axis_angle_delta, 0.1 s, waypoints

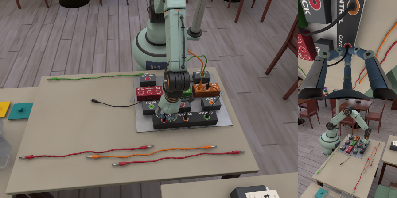R 486 31 89, -12 -9 -99, 96 -28 -9, 8, tips 0 -13 146, 10 6 146, -10 7 146. Base. Camera 1067 -35 884, -65 -1 -76, -3 100 1

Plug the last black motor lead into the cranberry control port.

position: -0.1 0.0 2.3; rotation: -0.67 0.67 -0.30 0.2; gripper: 2.1; thumb: 0.0 -0.5 0.0; index: 0.6 0.3 0.1; middle: -0.6 0.3 0.0
base: 0.0 0.0 0.0
